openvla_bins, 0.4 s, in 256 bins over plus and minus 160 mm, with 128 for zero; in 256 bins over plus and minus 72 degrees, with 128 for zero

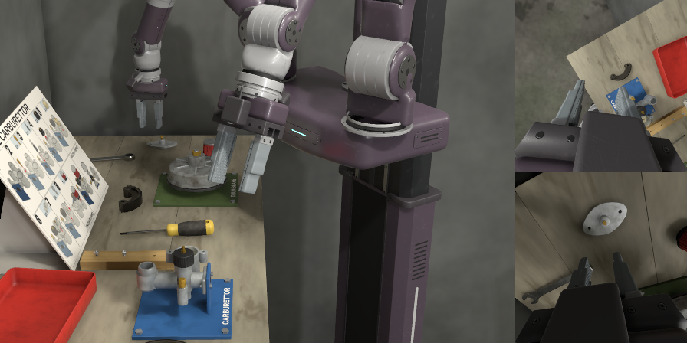R -294 -134 2072, 0 93 37, 99 6 -16, 36. L -36 11 1087, -27 96 5, -78 -25 58, 49. Base. Camera 1583, 0 -92 -39

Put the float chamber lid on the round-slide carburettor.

144 120 165 128 132 130 105 128 128 128 128 128 128 133 128 128 128
